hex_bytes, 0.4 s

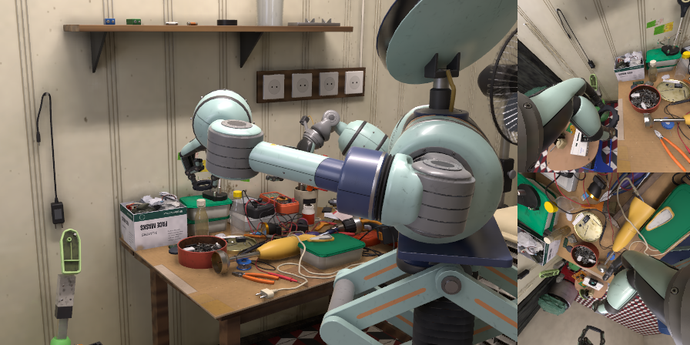R 32 377 1650, -89 6 -45, 6 100 2, 31, tips 15 15 124, 15 78 126, 6 43 74, -10 40 66. L -133 364 1428, 11 99 12, 85 -3 -53, 29, tips 15 -17 124, 15 -77 125, 6 -44 63, -10 -42 56. Camera 651, 0 23 97, 100 0 0

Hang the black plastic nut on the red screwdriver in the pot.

604759BE47826457DAAD2800800800800800800800800800800800800800800800800800800DCF800800800800800800800800800800800800
